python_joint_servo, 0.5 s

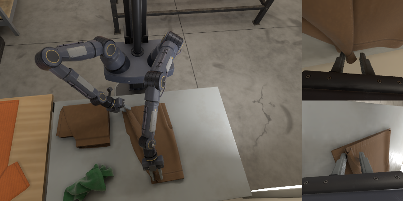R joints 39 47 31 123 -10 19 -6, 360 -105 832, 0 64 -77, 0 77 64, 30. L joints -28 88 -35 42 -32 27 47, 783 34 836, 71 19 -68, -1 96 26, 34. Torso joints 524. Base. Camera 885 -61 1998, -44 9 -89, 12 99 4
right.servo_j([0.686, 0.825, 0.549, 2.155, -0.180, 0.339, -0.105])
right.gripper.move(0.030)
left.servo_j([-0.494, 1.535, -0.608, 0.737, -0.554, 0.464, 0.817])
left.gripper.move(0.034)
torso.move(0.524)
base.move(0.000, 0.000, 0.000)

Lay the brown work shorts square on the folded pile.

right.servo_j([0.692, 0.820, 0.554, 2.155, -0.178, 0.347, -0.108])
right.gripper.move(0.032)
left.servo_j([-0.495, 1.536, -0.606, 0.731, -0.553, 0.471, 0.814])
left.gripper.move(0.036)
